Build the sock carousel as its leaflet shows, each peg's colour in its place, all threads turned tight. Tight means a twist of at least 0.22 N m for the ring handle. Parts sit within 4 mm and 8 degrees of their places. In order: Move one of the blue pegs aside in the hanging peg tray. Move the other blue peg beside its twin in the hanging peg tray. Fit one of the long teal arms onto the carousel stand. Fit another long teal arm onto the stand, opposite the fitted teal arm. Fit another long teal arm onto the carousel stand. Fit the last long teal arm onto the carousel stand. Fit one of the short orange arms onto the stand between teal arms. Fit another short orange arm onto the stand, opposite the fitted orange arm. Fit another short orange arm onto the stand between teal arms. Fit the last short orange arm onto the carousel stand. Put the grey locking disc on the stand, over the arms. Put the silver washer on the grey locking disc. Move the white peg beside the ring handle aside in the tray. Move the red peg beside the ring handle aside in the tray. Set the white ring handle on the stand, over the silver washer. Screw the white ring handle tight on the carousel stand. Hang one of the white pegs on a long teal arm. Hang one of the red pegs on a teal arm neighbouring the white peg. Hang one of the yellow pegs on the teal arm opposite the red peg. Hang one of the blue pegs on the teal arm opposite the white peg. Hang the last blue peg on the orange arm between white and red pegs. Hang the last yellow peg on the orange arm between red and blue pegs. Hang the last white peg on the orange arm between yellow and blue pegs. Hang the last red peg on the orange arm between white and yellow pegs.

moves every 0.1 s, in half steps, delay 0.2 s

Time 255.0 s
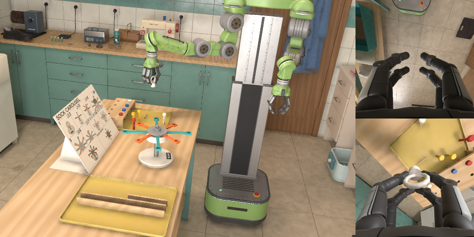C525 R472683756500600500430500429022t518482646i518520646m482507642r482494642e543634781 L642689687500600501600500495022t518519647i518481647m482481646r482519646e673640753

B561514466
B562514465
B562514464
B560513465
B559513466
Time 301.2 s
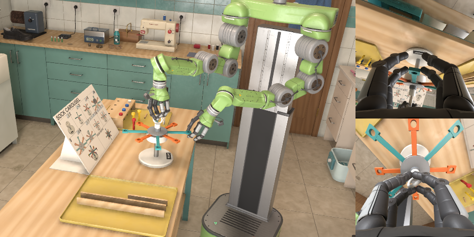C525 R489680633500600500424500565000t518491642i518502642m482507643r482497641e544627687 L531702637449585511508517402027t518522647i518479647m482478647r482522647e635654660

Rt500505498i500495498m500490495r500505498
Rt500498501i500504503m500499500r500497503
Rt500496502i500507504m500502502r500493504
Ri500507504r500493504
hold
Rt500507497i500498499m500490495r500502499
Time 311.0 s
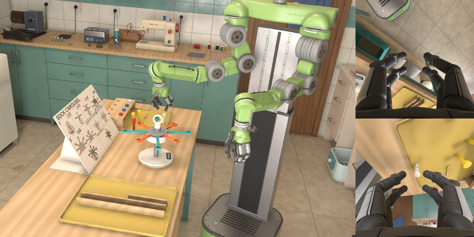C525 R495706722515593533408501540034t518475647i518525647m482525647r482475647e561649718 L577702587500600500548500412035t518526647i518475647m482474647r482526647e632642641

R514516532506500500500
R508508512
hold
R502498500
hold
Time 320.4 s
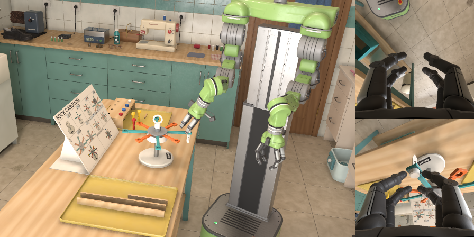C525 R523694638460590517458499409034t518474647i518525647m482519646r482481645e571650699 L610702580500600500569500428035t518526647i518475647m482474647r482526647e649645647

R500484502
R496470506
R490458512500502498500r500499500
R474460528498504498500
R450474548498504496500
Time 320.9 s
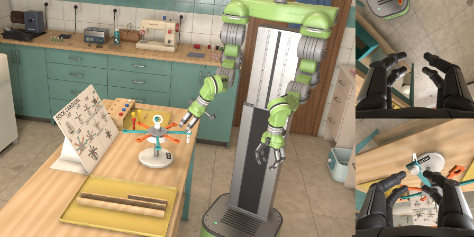C525 R523690638460590517458499409034t518475647i518525647m482524646r482476647e571647699 L610702580500600500569500428035t518526647i518475647m482474647r482526647e649645647

R430492566498506494500
R420502580496508494500
R416510586496510494500
R416510588496510494500
R416510586496510494500
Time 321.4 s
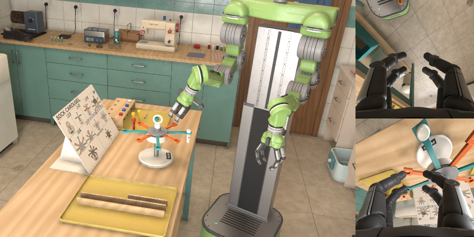C525 R507686653466593516453498412034t518475647i518525647m482524646r482475647e568648706 L610702580500600500569500428035t518526647i518475647m482474647r482526647e649645647

R414510584498508496500
R412514582498508496500
R412518578498508496500
R414530576498508496500
R416542574498508496500
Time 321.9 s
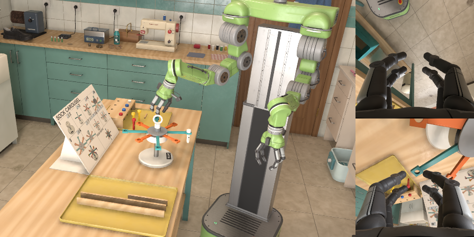C525 R484690675473595516446499416034t518475647i518525647m482524646r482475647e560650709 L610702580500600500569500428035t518526647i518475647m482474647r482526647e649645647

R420550574498508496500
R422554574498506498500
R426552574498506498500
R434550572498506498500
R448540562498504500500
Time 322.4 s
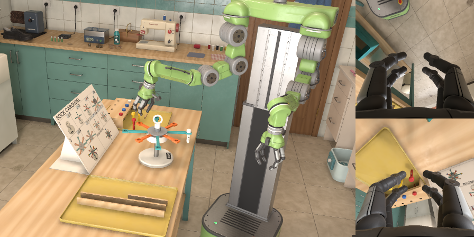C525 R462702695480597516440500420034t518475647i518525647m482524646r482475647e546653711 L610702580500600500569500428035t518526647i518475647m482474647r482526647e649645647

R464528544500502500500
R480514526500502502500
hold
hold
hold
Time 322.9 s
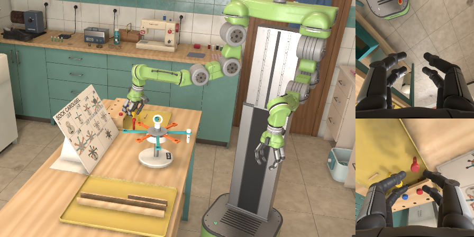C525 R451711707482597515437500422034t518475647i518525647m482524646r482475647e539653714 L609702581500600500569500428035t518526647i518475647m482474647r482526647e649645647

hold
hold
R502498500
hold
hold
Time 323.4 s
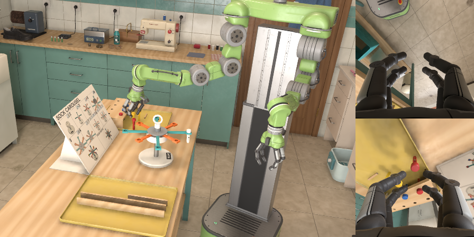C525 R452711707481597515437500422034t518475647i518525647m482524646r482475647e539653713 L610702580500600500569500428035t518526647i518475647m482474647r482526647e649645647

R502514498e498490498 Le500490498
R502528496e496494498
R502534498e496506498 Le500494498
R502530500
R502514500
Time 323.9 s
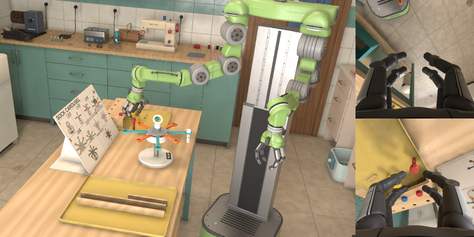C525 R451715706481597515437500422034t518475647i518525647m482524646r482475647e539653713 L610702580500600500569500428035t518526647i518475647m482474647r482526647e649643647

hold
hold
hold
R502498502
Rt500503500i500496500m500498501r500503500
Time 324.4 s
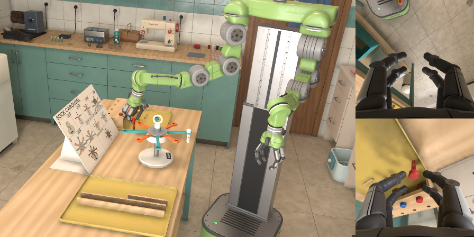C525 R451718706481597515437500422034t518475647i518525647m482524646r482475647e539654713 L609702580500600500569500428035t518526647i518475647m482474647r482526647e649643647

Rt500509500i500491500m500493501r500508500
Rt500503500i500497499m500498500r500502500
Rt500505498i500491497m500492498r500508498
Rt500503500i500497500m500497500r500502500
Rt500504500i500496500m500496500r500504500
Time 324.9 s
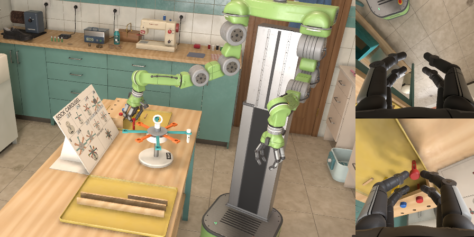C525 R451718706481597515437500422022t518481646i518519646m482520646r482480646e539654713 L609702580500600500569500428035t518526647i518475647m482474647r482526647e649643647

Rt500498501i500502501m500497501r500503501
Rt500501500i500498500m500498500r500501500
Rt500507497i500490496m500492497r500508497
Rt500514495i500482493m500485493r500515493
R502492500t500515494i500479491m500482492r500517492
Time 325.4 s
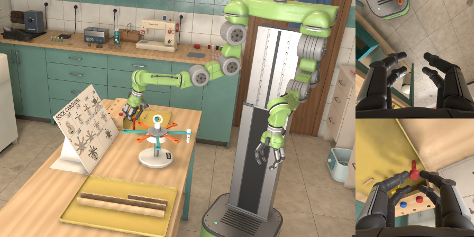C525 R451718706481597515437500422018t518483647i518517647m482514646r482485646e539654713 L610702580500600500569500428035t518526647i518475647m482474647r482526647e649643647

R502468500i500480492m500488495r500512495
R504446500
R504458502
hold
hold
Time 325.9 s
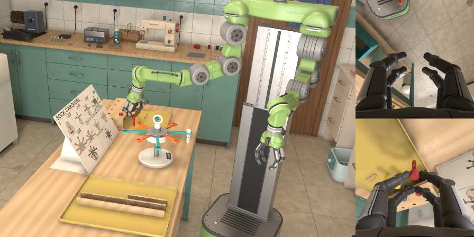C525 R451710706481597515437500422016t518484646i518516646m482506643r482494642e539652713 L609702580500600500569500428035t518526647i518475647m482474647r482526647e649643647

hold
hold
hold
R508488492
R516476480
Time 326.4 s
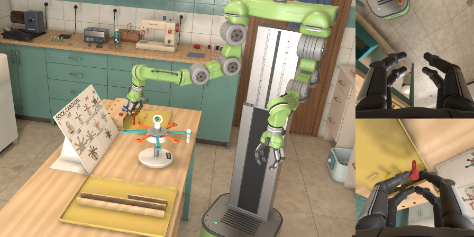C525 R451710706481597515437500422016t518484646i518516646m482506643r482494642e539651713 L609702580500600500569500428035t518526647i518475647m482474647r482526647e649643647

R528460464
R540446450
R548436440500502500500
R552430438
R556426438502502500500
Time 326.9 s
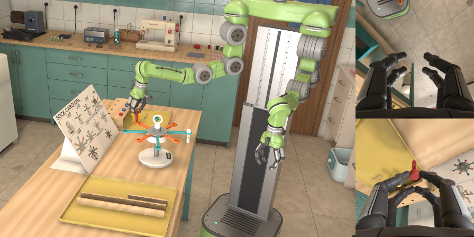C525 R459700696480597515437499422016t518484646i518516646m482506643r482494642e544649710 L609702580500600500569500428035t518526647i518475647m482474647r482526647e649643647

R558428440
R562432442
R564436446500502500500e524480486 Le500498498
R564450452
R560468456
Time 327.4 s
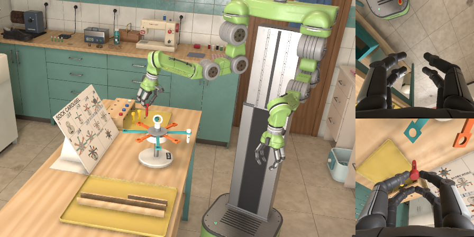C525 R474682680479596516436499423016t518484646i518516646m482506643r482494642e551642707 L610702580500600500569500428035t518526647i518475647m482474647r482526647e649643647

R548484468
R532496480
R516500492
hold
hold
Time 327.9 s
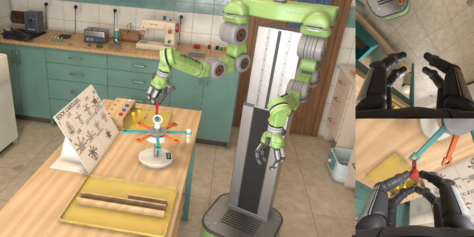C525 R484677672479596517436499423016t518484646i518516646m482506643r482494642e556640706 L610702580500600500569500428035t518526647i518475647m482474647r482526647e649643647

hold
hold
R502500502
hold
hold
R502498502
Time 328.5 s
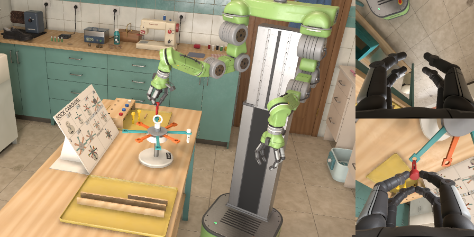C525 R484678673480597517436500423016t518484646i518516646m482506643r482494642e556640706 L610702580500600500569500428035t518526647i518475647m482474647r482526647e649643647

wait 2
R502502502
R502508502500500502500
R502516500
R502524500
R502534502
R502542502
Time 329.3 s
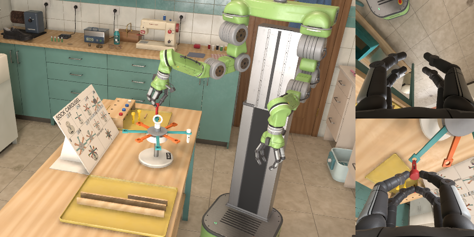C525 R484680672479596517436499423016t518484646i518516646m482506643r482494642e557642706 L610702580500600500569500428035t518526647i518475647m482474647r482526647e649643647

R502550502
R502550502
R502540502
R502526500500500502500
hold
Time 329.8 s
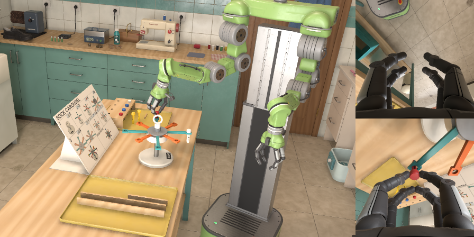C525 R484692673479596517436500423016t518484646i518516646m482506643r482494642e558647707 L610702580500600500569500428035t518526647i518475647m482474647r482526647e649643647

R502502502
R502502502
hold
Rt500511496i500485495m500493497r500506497
Rt500504499i500495499m500498499r500502499
Rt500499500i500501500m500501500r500499500
Rt500499500i500501500r500499500
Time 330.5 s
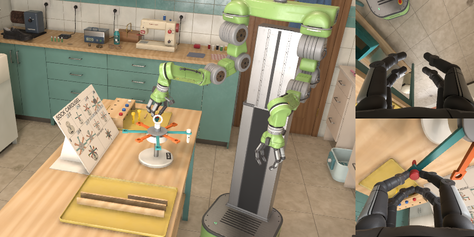C525 R484694672478596517436499423016t518484646i518516646m482506643r482494642e558648707 L610702580500600500569500428035t518526647i518475647m482474647r482526647e649643647

Rt500498500i500502500m500502500r500498500
Rt500498499i500502500m500502500r500498500
Rt500495499i500506500m500508501r500492501
Rt500493500i500510501m500513503r500487503
Rt500496501i500511501m500513503r500487503
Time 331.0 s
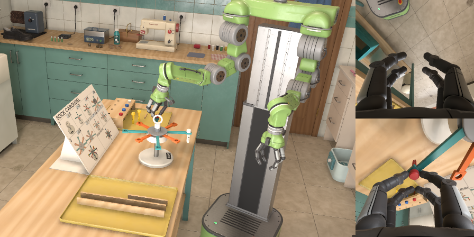C525 R484695672479596517436499423021t518480646i518518646m482508643r482491643e558648707 L610702580500600500569500428035t518526647i518475647m482474647r482526647e649643647

Ri500505500m500510502r500490502
R502496502i500500501m500506501r500494501
R502486502i500498500r500497501
R500474502m500502501
R498462510500498500500
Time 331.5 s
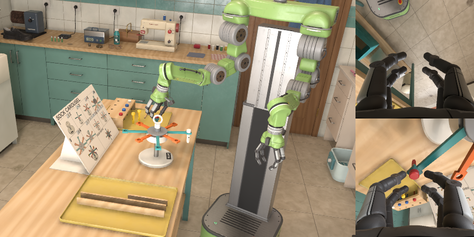C525 R484695673479596517436499423035t518475647i518527647m482523646r482476646e558648707 L610702580500600500569500428035t518526647i518475647m482474647r482526647e649643647

R490456522500494500500i500499500e492500500 Le498498498
R476474546502488502500
R462498570502480504500
R454524588502474506500
R448542598502472506500
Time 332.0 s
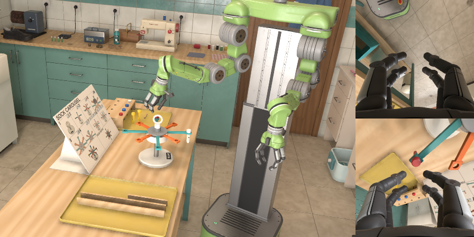C525 R480687679477596516441499419034t518475647i518525647m482525647r482475647e557649709 L610702580500600500569500428035t518526647i518475647m482474647r482526647e649643647

R442550598502470508500
R436550594504470510500
R434552592506472510500
R432550588504474510500
R432546586504474510500
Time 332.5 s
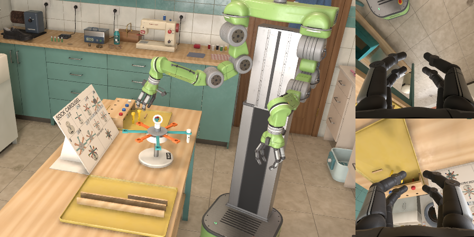C525 R464699703468594510464498407033t518475647i518525647m482525647r482475647e556658717 L610702581500600500569500428035t518526647i518475647m482474647r482526647e649643647

R438540580506476508500
R456530562504482508500
R472520542502490506500
R488508520502496504500
hold
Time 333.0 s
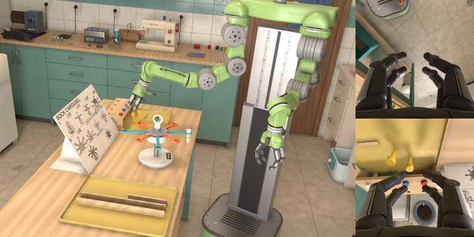C525 R449709723461592506483499401033t518475647i518525647m482525647r482475647e549661721 L609702581500600500569500428035t518526647i518475647m482474647r482526647e649643647

hold
hold
hold
hold
R504514500e504492500 Le500490498
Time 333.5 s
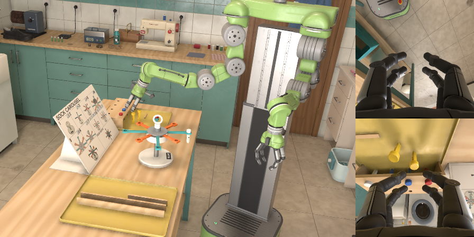C525 R448710724460592507484500401033t518475647i518525647m482525647r482475647e549661721 L610702580500600500569500428035t518526647i518475647m482474647r482526647e649643647

R504528500
R504532500
R504528500
R504514500
hold
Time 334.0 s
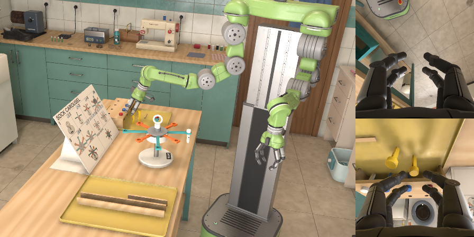C525 R448716724460592506484500401033t518475647i518525647m482525647r482475647e550661721 L610702580500600500569500428035t518526647i518475647m482474647r482526647e649642647

R502500502
R502498502
Rt500504500i500497500m500496500r500503500
Rt500506500i500492500m500494500r500508500
Rt500506500i500489500r500510500
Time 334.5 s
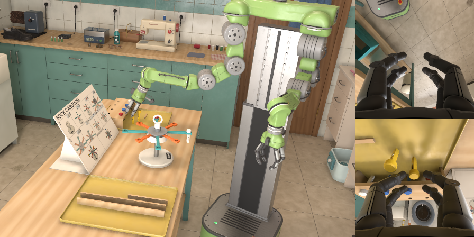C525 R448717724460592507484500401032t518476647i518525647m482524647r482476647e550662721 L610702581500600500569500428035t518526647i518475647m482474647r482526647e649642647

Rt500506500i500495500m500494500r500505500
Rt500505500i500495500m500494500r500505500
Rt500504498i500495498m500495498r500504498
Rt500508496i500486494m500489495r500511495
Rt500513494i500479491m500484492r500517492
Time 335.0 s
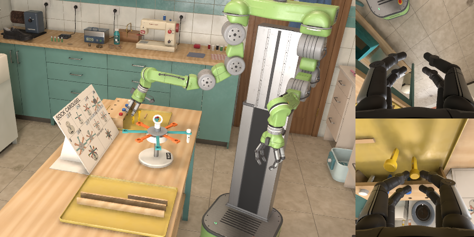C525 R448717724460592507484500401018t518483647i518518647m482515647r482485646e550662721 L609702580500600500569500428035t518526647i518475647m482474647r482526647e649642647

R502494500
R502470500t500514494i500480492m500490496r500510496
R502446502t500515494
R502456502
hold
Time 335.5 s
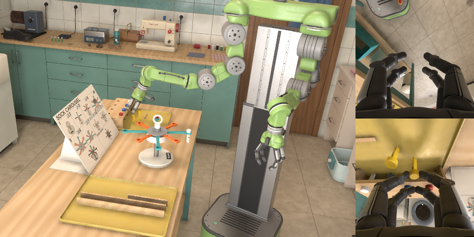C525 R448712724460591507484500401016t518483646i518515646m482506642r482495642e550660721 L609702580500600500569500428035t518526647i518475647m482474647r482526647e649642647

R504498500
hold
R502498498
R504490486500498500500
R508480470
R514468444500496500500
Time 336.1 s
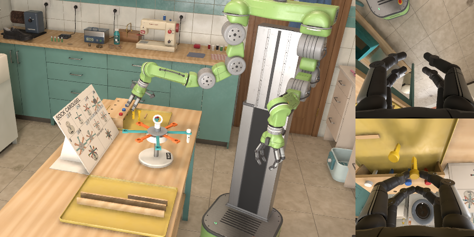C525 R448710723460592506484500401016t518484646i518516646m482506643r482495642e550660721 L609702580500600500569500428035t518526647i518475647m482474647r482526647e649642647

R518456420500494500500
R524448404500494500500
R526444398498494500500
R528444398498494500500
R530444398500494500500
